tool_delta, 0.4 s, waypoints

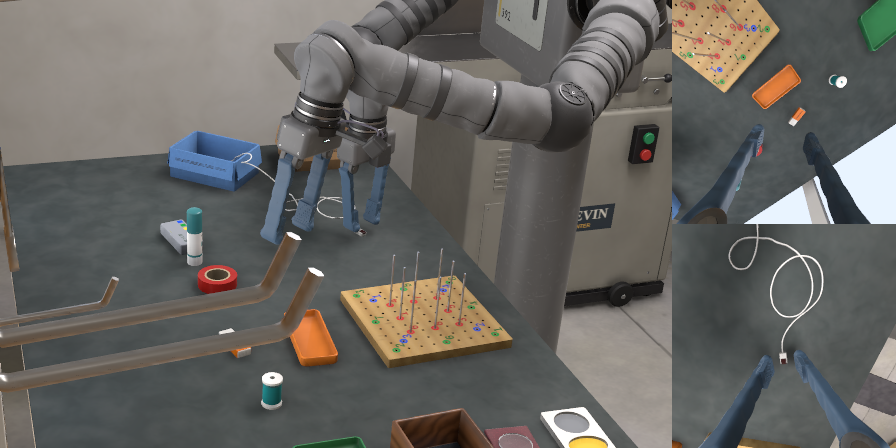R 89 868 1754, 0 100 0, 73 0 68, 32. L -31 714 1413, -20 98 -4, -53 -14 -83, 62. Camera 899, 2 45 89, 100 -5 0

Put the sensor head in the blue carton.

R500499518500500502468 L500500500
